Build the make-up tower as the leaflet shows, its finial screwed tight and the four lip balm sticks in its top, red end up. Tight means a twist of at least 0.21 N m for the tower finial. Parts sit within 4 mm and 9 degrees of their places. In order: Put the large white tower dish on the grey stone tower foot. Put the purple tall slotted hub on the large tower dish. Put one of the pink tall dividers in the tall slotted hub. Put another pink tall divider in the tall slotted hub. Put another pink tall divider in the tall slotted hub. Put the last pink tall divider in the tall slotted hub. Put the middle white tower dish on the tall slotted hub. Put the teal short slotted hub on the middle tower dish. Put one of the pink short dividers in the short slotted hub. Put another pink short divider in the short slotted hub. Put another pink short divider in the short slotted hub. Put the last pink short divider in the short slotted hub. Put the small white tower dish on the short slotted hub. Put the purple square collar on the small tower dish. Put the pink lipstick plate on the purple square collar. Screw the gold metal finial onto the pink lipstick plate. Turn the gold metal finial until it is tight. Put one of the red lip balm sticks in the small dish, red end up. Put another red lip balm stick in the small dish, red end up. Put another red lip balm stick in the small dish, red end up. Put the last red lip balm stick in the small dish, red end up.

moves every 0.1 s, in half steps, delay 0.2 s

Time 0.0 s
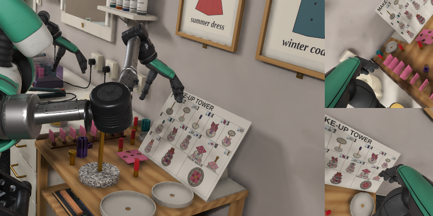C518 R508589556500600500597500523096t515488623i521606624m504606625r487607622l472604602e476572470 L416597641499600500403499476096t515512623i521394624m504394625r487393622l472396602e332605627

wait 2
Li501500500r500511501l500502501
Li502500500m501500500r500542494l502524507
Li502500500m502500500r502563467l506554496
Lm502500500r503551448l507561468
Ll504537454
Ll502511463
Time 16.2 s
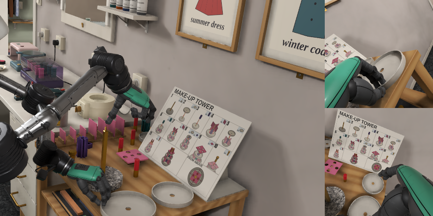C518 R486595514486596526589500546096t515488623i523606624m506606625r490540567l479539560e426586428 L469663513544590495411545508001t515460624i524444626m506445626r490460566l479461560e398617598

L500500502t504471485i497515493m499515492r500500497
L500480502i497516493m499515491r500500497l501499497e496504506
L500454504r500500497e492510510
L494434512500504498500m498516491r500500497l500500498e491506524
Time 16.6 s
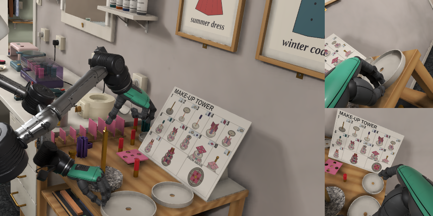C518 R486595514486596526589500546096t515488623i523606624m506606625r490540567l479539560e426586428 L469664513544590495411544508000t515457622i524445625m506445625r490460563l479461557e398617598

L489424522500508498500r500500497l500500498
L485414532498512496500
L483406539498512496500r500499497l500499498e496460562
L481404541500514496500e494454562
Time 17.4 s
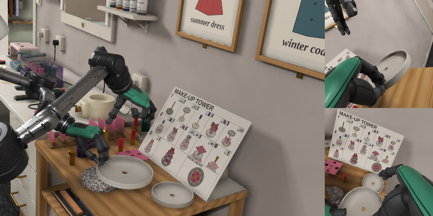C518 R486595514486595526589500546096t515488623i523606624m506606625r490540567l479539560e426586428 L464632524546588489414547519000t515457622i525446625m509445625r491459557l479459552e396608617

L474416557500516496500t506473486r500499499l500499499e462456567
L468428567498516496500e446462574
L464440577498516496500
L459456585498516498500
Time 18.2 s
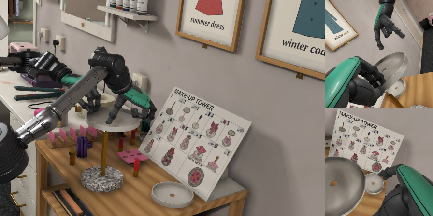C518 R486595514486595526589500546096t515488623i523606624m506606625r490540567l479539560e426587428 L451603552547585477423552537000t514457622i525446625m504445625r490458556l478458551e372594647

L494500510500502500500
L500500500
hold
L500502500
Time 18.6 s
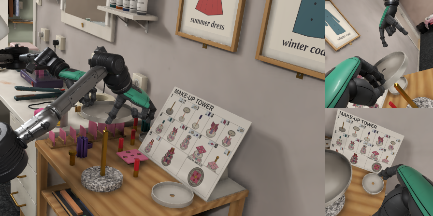C518 R486595514486595526589500546096t515488623i523606624m506606625r490540567l479539560e426587428 L447602560546585475425553540000t514457622i525446625m504445625r490458556l478458551e362593652

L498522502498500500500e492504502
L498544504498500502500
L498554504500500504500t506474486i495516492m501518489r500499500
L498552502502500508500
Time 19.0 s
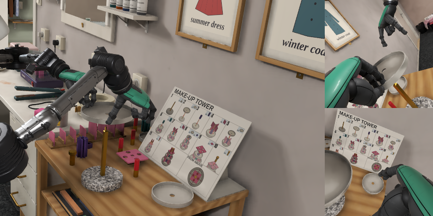C518 R486595514486596526589500546096t515488623i523606624m506606625r490540567l479539560e426587428 L447604560546585474425553540000t514457622i525446625m504445625r490458556l478458551e361593652

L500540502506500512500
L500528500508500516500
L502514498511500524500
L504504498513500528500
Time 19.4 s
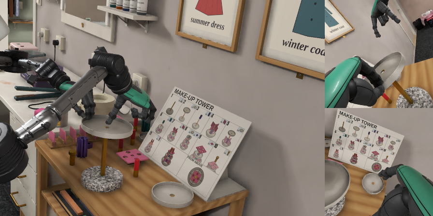C518 R486595514486596526589500546096t515488623i523606624m506606625r490540567l479539560e426587428 L447615561541588476422547541000t514456622i518445625m506446625r490457556l478458551e361596652

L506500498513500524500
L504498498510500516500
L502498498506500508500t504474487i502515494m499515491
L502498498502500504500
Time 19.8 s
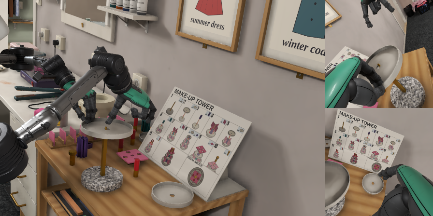C518 R486595514486596526589500546096t515488623i523606624m506606625r490540567l479539560e426587428 L447617560525596484415529544000t515457622i518446624m506446624r490457556l478458551e368592649

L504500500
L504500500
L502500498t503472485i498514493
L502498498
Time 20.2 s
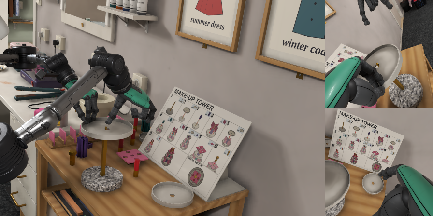C518 R486595514486596526589500546096t515488623i523606624m506606625r490540567l479539560e426587428 L447617560521597487414525545000t515458623i522447625m504447624r490457556l478458551e370590648

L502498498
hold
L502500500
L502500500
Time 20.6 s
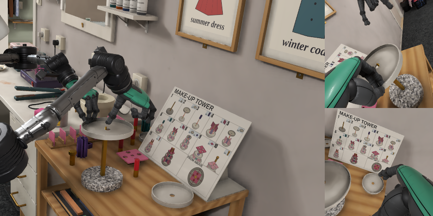C518 R486595514486596526589500546096t515488623i523606624m506606625r490540567l479539560e426587428 L448617560521597487414525545000t514458623i520447624m504447624r490457556l478458551e371590648

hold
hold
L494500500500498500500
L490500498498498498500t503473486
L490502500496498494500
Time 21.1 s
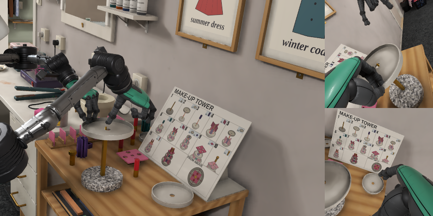C518 R486595514486596526589500546096t515488623i523606624m506606625r490540567l479539560e426587428 L448617560521597487414525545000t514458623i520447624m504447624r490457556l478458551e371590648

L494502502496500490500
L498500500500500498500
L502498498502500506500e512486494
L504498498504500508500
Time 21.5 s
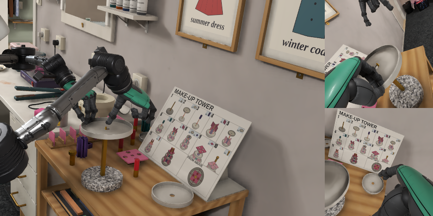C518 R486595514486595526589500546096t515488623i523606624m506606625r490540567l479539560e426587428 L446617560525596485415529544000t514458622i520446625m504447624r490457556l478458551e368592649

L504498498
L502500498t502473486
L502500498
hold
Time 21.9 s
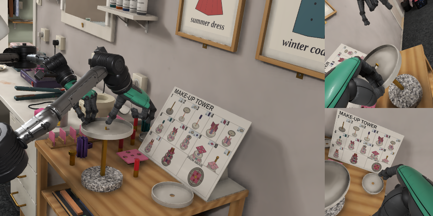C518 R486595514486596526589500546096t515488623i523606624m506606625r490540567l479539560e426586428 L447617559521597487414525545000t514458623i520446624m504447624r490457556l478458551e370590648

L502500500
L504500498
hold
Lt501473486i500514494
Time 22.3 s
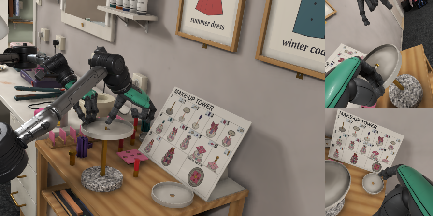C518 R486595514486596526589500546096t515488623i523606624m506606625r490540567l479539560e426586428 L447617559521597487414525545000t514458623i520446624m504447624r490457556l478458551e371590648

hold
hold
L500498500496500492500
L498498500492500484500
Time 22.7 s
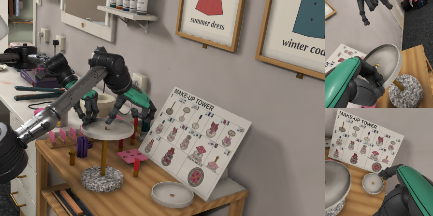C518 R486595514486596526589500546096t515488623i523606624m506606625r490540567l479539560e426586428 L448617559521597487414525545000t514458623i522446625m504447624r490457556l478458551e371590648

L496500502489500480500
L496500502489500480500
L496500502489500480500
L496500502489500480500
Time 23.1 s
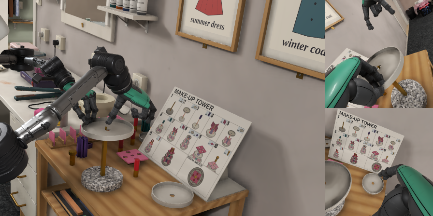C518 R486595514486595526589500546096t515488623i523606624m506606625r490540567l479539560e426586428 L448617559531593481417537543000t513458622i523446625m504446624r490457556l478458551e367593649

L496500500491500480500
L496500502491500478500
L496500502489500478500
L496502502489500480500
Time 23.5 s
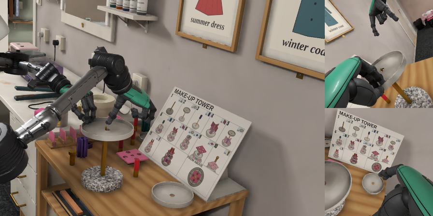C518 R486595514486595526589500546096t515488623i523606624m506606625r490540567l479539560e426586428 L448617559544586475423551539000t513457622i523446625m504446625r490457556l478458551e361598651

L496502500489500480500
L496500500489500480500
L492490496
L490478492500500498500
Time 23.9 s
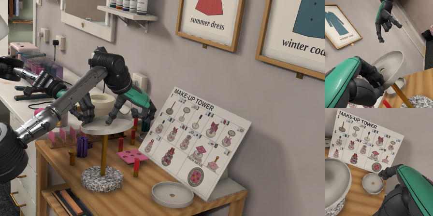C518 R486595514486595526589500546096t515488623i523606624m506606625r490540567l479539560e426586428 L447617559556576468432565535000t513457622i523446625m504446625r490457556l478458551e355605652

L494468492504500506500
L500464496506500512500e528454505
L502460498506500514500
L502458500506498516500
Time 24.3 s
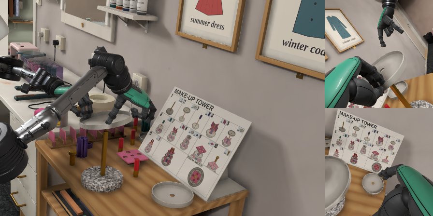C518 R486595514486596526589500546096t515488623i523606624m506606625r490540567l479539560e426586428 L446612558556577469432564535000t513457622i523446625m504445625r490457556l478458551e354605652

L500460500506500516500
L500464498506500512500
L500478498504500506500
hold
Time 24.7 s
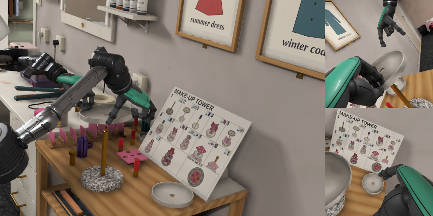C518 R486595514486596526589500546096t515488623i523606624m506606625r490540567l479539560e426587428 L446604558547584473425554538000t513457622i523446625m504445625r490457556l478458551e361594652

Lt502474487m501517490
hold
L500500500500500500500
L500520504500500504500
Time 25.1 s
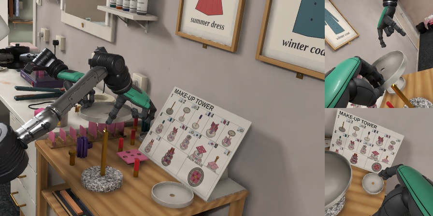C518 R486595514486596526589500546096t515488623i523606624m506606625r490540567l479539560e426587428 L446603558546585474424552539000t513457622i523446625m505445625r490457556l478458551e362592652

L502540510500500506500
L502550512502500508500
L500550508504500512500
L500540504506500516500e510494496
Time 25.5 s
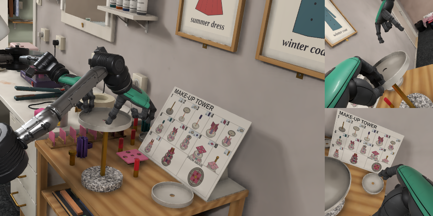C518 R486595514486596526589500546096t515488623i523606624m506606625r490540567l479539560e426587428 L446608559543587475422549539000t513457622i523446625m506445625r490457556l478458551e362593652

L502528500509500518500t503475487
L504512498511500522500
L504506498515500528500
L504500498513500524500
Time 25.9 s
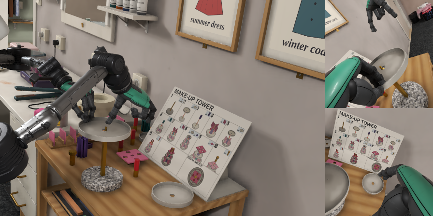C518 R486595514486596526589500546096t515488623i523606624m506606625r490540567l479539560e426586428 L446617560532593480417537542000t513457622i523446625m506445625r490457556l478458551e363593651

L504498496509500518500
L504498498504500510500
hold
L502500500t504473486
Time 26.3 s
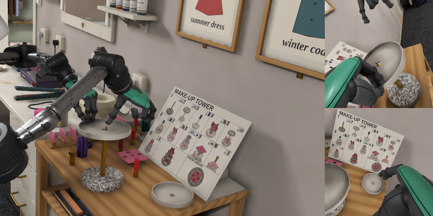C518 R486595514486596526589500546096t515488623i523606624m506606625r490540567l479539560e426587428 L447617560517598487413521544000t513458622i523447625m506446625r490457556l478458551e371589648

L504500498
hold
L502500498
L502498498
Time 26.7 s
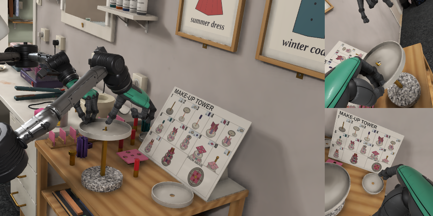C518 R486595514486596526589500546096t515488623i523606624m506606625r490540567l479539560e426587428 L447617560516598487413520544000t513458623i523447625m506446625r490457556l478458551e372588647

hold
L502500500
hold
hold
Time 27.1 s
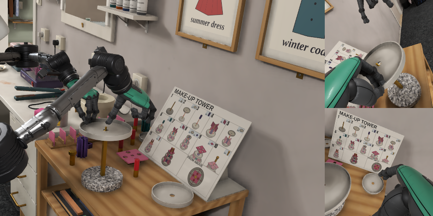C518 R486595514486596526589500546096t515488623i523606624m506606625r490540567l479539560e426587428 L448617559516598487413520544000t513458623i523447625m506446625r490457556l478458551e372588647

hold
L496498506
L494498510
L496500510498500494500
L498502504496500490500
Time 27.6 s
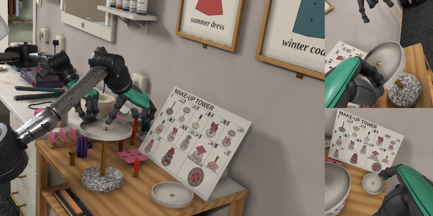C518 R486595514486595526589500546096t515488623i523606624m506606625r490540567l479539560e426587428 L447617560516598488413520544000t513458622i523447625m506446625r490457556l478458551e372588647

L498500500498500498500
L500498498502500506500
L502498498504500506500t505474487
L502498500502500504500
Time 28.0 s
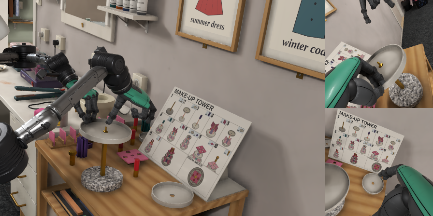C518 R486595514486596526589500546096t515488623i523606624m506606625r490540567l479539560e426587428 L447617561519597486413523544000t513457622i523447625m506446625r490457556l478458551e370589649

L502498500
L502498498
L502498498
hold
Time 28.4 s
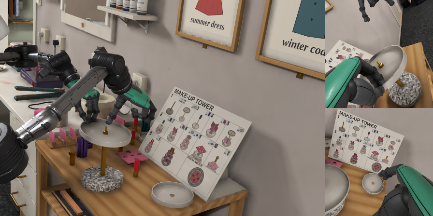C518 R486595514486596526589500546096t515488623i523606624m506606625r490540567l479539560e426587428 L448617561516598488413520544000t514457622i523447625m506446625r490457556l478458551e371589648

L502498500
hold
hold
hold
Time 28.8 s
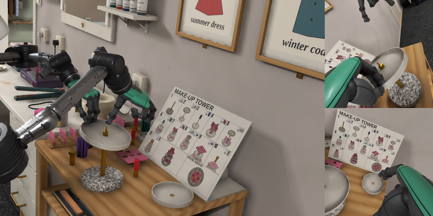C518 R486595514486596526589500546096t515488623i523606624m506606625r490540567l479539560e426587428 L448617560516598488413520544000t514457622i523447625m506446625r490457556l478458551e372589647

L500524500
L500552500e494520502
L500572500e492528502
L498576500e490532500
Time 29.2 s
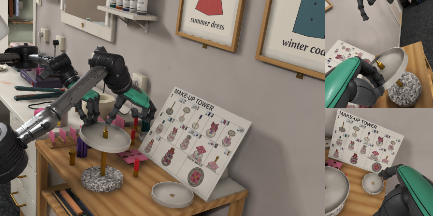C518 R486595514486596526589500546096t515488623i523606624m506606625r490540567l479539560e426586428 L448620560516598488413520544000t514457622i523447625m506446625r490457556l478458551e372589647

L498578500e490536498
L498578500e492538496
L498580500t506474486m499517489e492538496
L498576500e492536494
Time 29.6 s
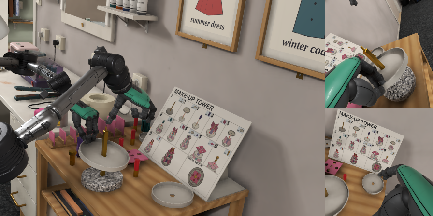C518 R486595514486596526589500546096t515488623i523606624m506606625r490540567l479539560e426586428 L448637560516598488413520544000t514457622i523447625m506445625r490457556l478458551e370596647

L498562500e494530494
L498550500e494524496
L498540500
L498532500
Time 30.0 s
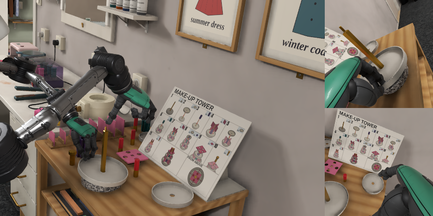C518 R486595514486596526589500546096t515488623i523606624m506606625r490540567l479539560e426586428 L448652560516598487413520544000t513457622i523447625m505446625r490457556l478458551e369603646

L500520500
hold
hold
Rt500505501i500491501m500494500 Lt503485494i499506497m501508496
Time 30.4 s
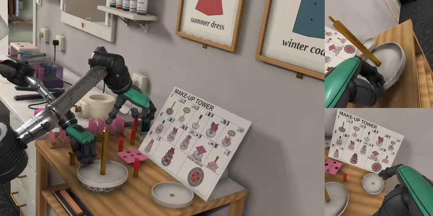C518 R486595514486596526589500546096t515488623i523606624m506606625r490540567l479539560e426586428 L448657560517598487413521544000t513458623i523448624m505446624r490457556l478458551e368607646

Rt500511501i500486501m500489500 Lt500501500i500501500m500501500
Rt500511501i501486500m500488500 Li500499500m500499500
Rt500512500i501489500m500488500 Lt500501500i500498500m499498500
Rt500512500i500488500m500488500 Lt500501500i500498500m499497500
Rt500512500i500494500m500488500 Lt500502500i500497500m499497500
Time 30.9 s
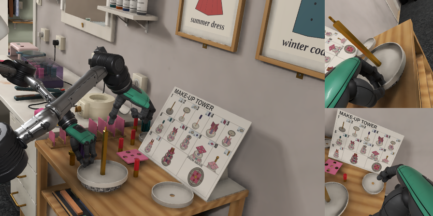C518 R486595514486596526589500546082t515497624i523592625m506596625r490540567l479539560e426586428 L448657560517598487413521544000t513461623i523447625m505446624r490457556l478458551e368607646

Rt500506500i500495500m500495500 Lt501506500i500494500m500493501r500502503l501502502
Rt500504500m500495500 Lt502507501i501492501m501492502r500501503l500501503
Rt500503500i500497500m500498500r500500499 Li501492501m501492502r500502506l501502506
Rt501515498i499492499m500492498r500500497l500500498 Li501497501m502493502r500500504l500501504
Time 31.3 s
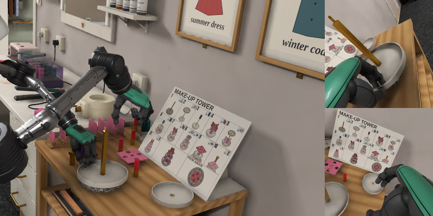C518 R486595514486596526589500546057t515510624i524582625m506583625r490540567l479539560e426587428 L448657560517598487413521544005t513463623i523444624m504442624r490457557l478458551e368607646

Rt500502500i500499500m500499500r500500499l500500499 Lr500501503
Ri500502500 Li500501500m502496501r500500502l500500502
R492500514r500500501l500500501 Lm502497501r500500502
R477500539502502502500 Lm501498501r500500502l500500502
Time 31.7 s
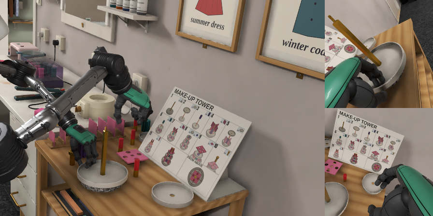C518 R486595514486596526589500546042t516520624i523576625m506578624r490540565l479539559e426586428 L448657560516598487413520544018t515469624i524437626m506435625r490459562l478460557e368607646

R464504563504502502500 Lm501500501r500500502
R454508579506502502500t500499500 Lm500500501
R451516586506502504500 Lm500501501r500501501l501501501
R451522588506502504500 Lr500501501
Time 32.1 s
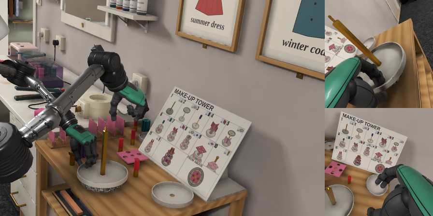C518 R482595522486595528589500545051t515514624i524580625m506580625r490540566l478539559e428587431 L448657560516598487413520544018t515469624i524438625m507434625r490459565l478460559e368607646

R453532585508502504500 L500486500m499502500
R452538581508502504500 L500458500m499502500
R454544579508502504500e523516539 L505440518498494502500m499502499
R454550577508502502500 L512446552494484504500m500502499
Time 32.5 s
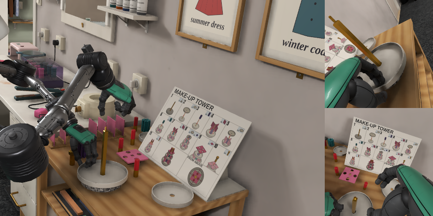C518 R472600541484593532590500544052t515513624i524580625m506580625r490540566l478539559e435591439 L448656560516598487412520544018t515469624i524438625m507435626r490460566l479461560e368606646

R456556575506502502500 L518464581492476504500
R458558573506502504500 L523480599490470504500e457478525
R458558573506500504500 L523488605488468506500e457480521
R458560571508500502500 L525488605488468506500e458484517
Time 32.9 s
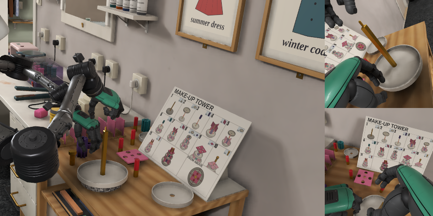C518 R462611558483591537590500543052t515513624i524580625m506580625r490540566l478539559e440596448 L450646570516598486408520534016t515469624i524438625m507437625r490460566l479461560e364601649

R458558571508502502500 L523488605490466506500e464486513
R458560571508504504500 L523490605490466506500e470488511
R458560571506502504500 L525490607490468504500e476490509
R460560571506502504500 L525490607490468504500e482492507
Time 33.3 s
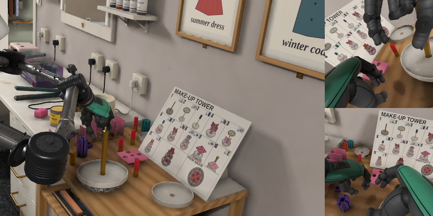C518 R453624574481589542591500542052t515513624i524580625m506580625r490540566l478539559e443603460 L456644592515597481402517509016t515469624i524438625m507438625r490460566l479461560e355597653

R462554565506502502500 L523490607490466506500e488490504
R470542553506502502500 L523490607490466506500
R479528535 L523488605490468506500
L523490603490468506500
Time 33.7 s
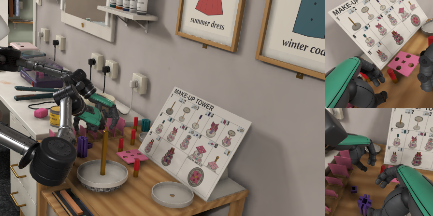C518 R445636589479586546591500541052t515513624i524580625m506580625r490540566l478539559e443612473 L461642615516596477402512484016t515469624i524438625m507438625r490460566l479461560e351595655

L523488605490468504500
L523490605490466504500
L521490595490470504500
L516492578492476504500
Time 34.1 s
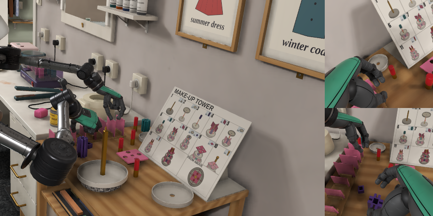C518 R442640594479586547592500540052t515513624i524580625m506580625r490540566l478539559e442614477 L467640638517595473408505460016t515469624i524438625m507438625r490460566l479461560e352594655

L512494552496484504500e516492498
L505496524e508492500
hold
L500498500502498498500
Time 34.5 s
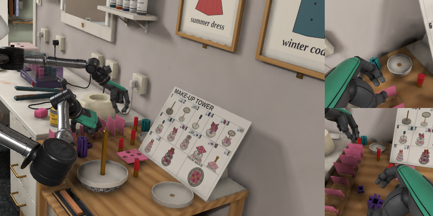C518 R442640594479586547592500540052t515513624i524580625m506580625r490540566l478539559e442614477 L471638655519594470417499444016t515469624i524438625m507438625r490460566l479461560e356594654

hold
L500500498500500500500
R500510502
R500526502
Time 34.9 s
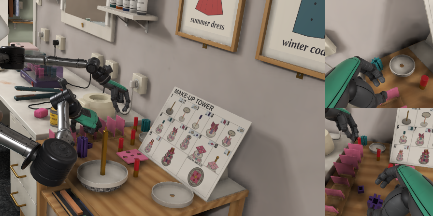C518 R442640594479586547591500540052t515513624i524580625m506580625r490540566l478539559e442615477 L471638655519594471418500443016t515469624i524438625m507438625r490460566l479461560e356593654

R498534500500498500500
R500536500
R500534500
R500532500
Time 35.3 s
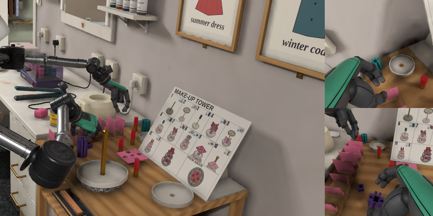C518 R442645594479586547591500541052t515513624i524580625m506580625r490540566l478539559e441616477 L471638655519594471418499443016t515469624i524438625m507438625r490460566l479461560e356593654

R500522500
R500510498
hold
hold
